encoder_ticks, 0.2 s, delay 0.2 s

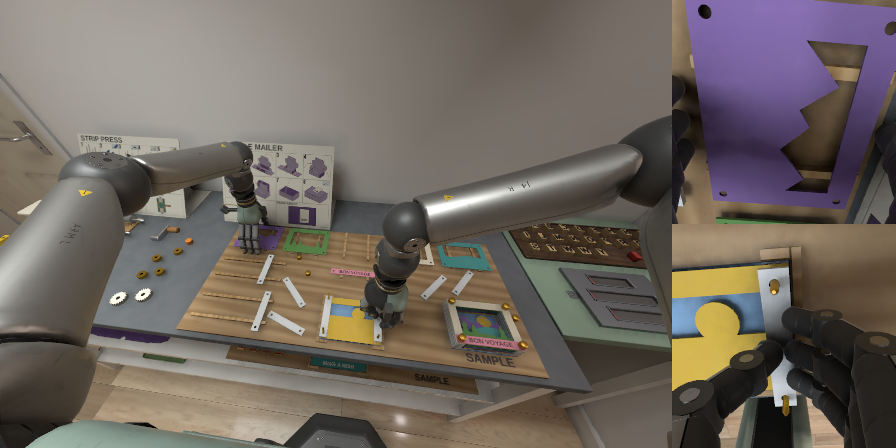R joints 110 20 -116 124 -65 5 -79, 400 -69 59, 1 0 -100, 0 -100 0, 0, tips 0 -10 145, 23 8 147, 0 8 146, -23 8 147. L joints 97 30 -121 56 -71 22 -64, 658 348 25, -2 -1 -100, 100 0 -2, 122, tips 0 71 145, 23 -69 147, 0 -69 147, -23 -69 147. Torso joints 672. Base. Camera 138 10 603, 72 8 -69, 11 -99 0
3299,2272,731,3454,1313,2104,1149,0,0,-10,145,23,8,147,0,8,146,-23,8,147,3157,2395,666,2680,1244,2296,1325,122,0,71,145,23,-69,147,0,-69,147,-23,-69,147,672,0,0,2048

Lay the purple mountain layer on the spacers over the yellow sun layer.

3278,2267,718,3446,1321,2080,1144,0,0,-1,142,23,4,145,0,4,145,-23,3,145,3156,2394,665,2677,1244,2298,1324,122,0,71,145,23,-69,147,0,-69,147,-23,-69,147,672,0,0,2048
